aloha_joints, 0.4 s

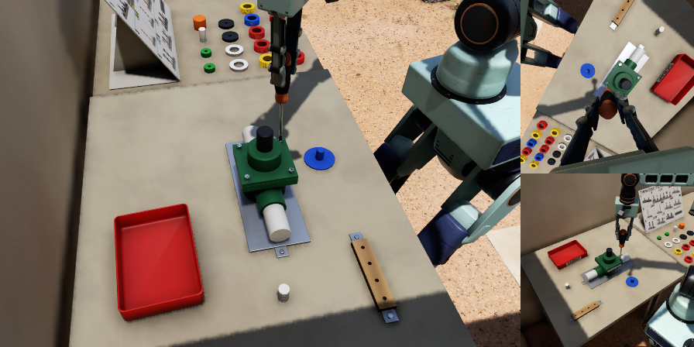R joints 77 51 102 111 -50 86 -91, 421 -70 269, 0 0 -100, 79 61 0, 32. Torso joints 346. Base. Camera 726 516 717, -27 -62 -74, -92 40 1
[1.340, 0.886, 1.781, 1.940, -0.866, 1.494, -1.587, 0.23, 0.346, 0.000, 0.000, 0.000]

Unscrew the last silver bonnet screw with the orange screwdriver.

[1.332, 0.944, 1.810, 1.948, -0.907, 1.525, -1.749, 0.17, 0.347, 0.000, 0.000, 0.000]
